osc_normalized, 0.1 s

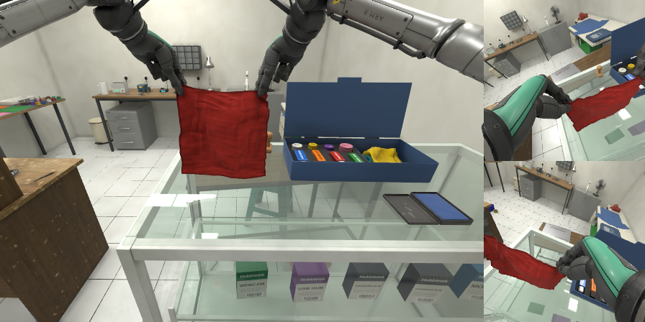R 678 -48 272, 6 35 -94, 100 -1 6, 0, tips 14 40 125, 24 46 124, 5 46 125, -10 43 56, -22 42 51. L 674 147 275, 4 -34 -94, -100 1 -5, 0, tips 15 -40 125, 24 -50 125, 6 -48 125, -10 -43 56, -22 -41 51. Base. Head 0 23. Camera 130 0 365, 89 0 -46, 0 -100 0

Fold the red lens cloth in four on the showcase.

[-0.012, 0.003, -0.025, 0.000, 0.018, 0.000, 1.00, 0.000, 0.000, 0.000, 0.000, 0.000, 0.000, 0.000, 0.000, 0.000, 0.000, 0.000, 0.000, 0.000, 0.000, 0.000, -0.012, -0.001, -0.036, -0.007, 0.014, 0.000, 1.00, 0.000, 0.000, 0.000, 0.000, 0.000, 0.000, 0.000, 0.000, 0.000, 0.000, 0.000, 0.000, 0.000, 0.000, 0.000, 0.000, 0.000, 0.000, 0.000, 0.000]
